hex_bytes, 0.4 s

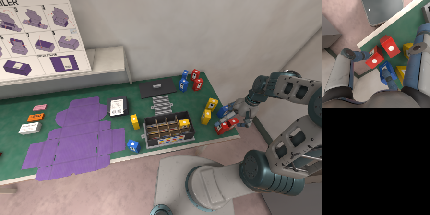R 405 630 352, 0 100 0, -35 0 94, 56, tips 0 -37 157, 124 0 138, 0 37 158, -124 0 138. Base. Head 6 56. Camera 742, 0 83 56, 100 0 0

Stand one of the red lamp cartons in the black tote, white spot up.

7FA7D58FD800800800D038008747F38008008008007927E9800800800800800800800800
